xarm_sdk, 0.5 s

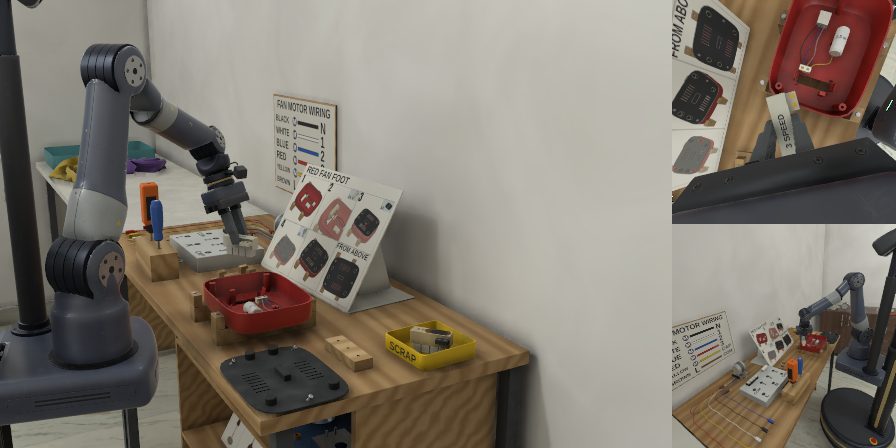R 381 250 157, 26 -26 -93, -68 -73 1, 24. Base. Camera 144 -1387 617, 26 93 -25, 96 -27 0
arm.set_servo_cartesian([380.8, 249.8, 157.3, 179.3, -21.6, -42.6])
arm.set_gripper_position(183)
base.move(0.0, 0.0, 0.0)

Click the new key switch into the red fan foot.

arm.set_servo_cartesian([378.6, 211.2, 154.7, 179.5, -21.8, -21.4])
arm.set_gripper_position(10)
base.move(0.1, 0.1, 0.0)
